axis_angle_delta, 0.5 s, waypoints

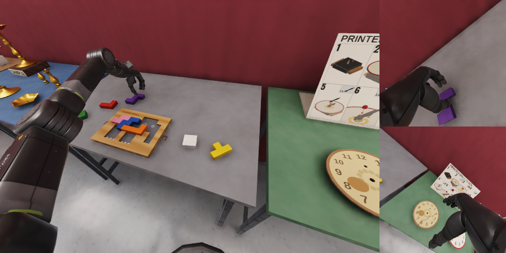R 367 -344 1093, 0 0 -100, 100 0 0, 96, tips 15 -12 123, 21 106 124, 4 106 125, -13 107 122, -28 104 102. L 725 488 814, -1 -2 -100, -100 3 1, 38, tips 14 -21 125, 24 -73 126, 6 -73 126, -10 -40 66, -21 -39 59. Base. Head 17 33. Camera 204 26 1200, 64 25 -73, 29 -95 -7

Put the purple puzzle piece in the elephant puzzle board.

right position: -0.1 0.0 0.0; rotation: 0.99 0.00 0.11 0.1
left position: 0.4 0.3 -1.2; rotation: 0.72 -0.64 0.27 0.7; gripper: 3.7; thumb: 0.0 0.0 0.0; index: 0.0 0.0 0.0; middle: 0.0 0.0 0.0; ring: 0.0 0.0 0.0; little: 0.0 0.0 0.0
base: 0.0 0.0 0.0
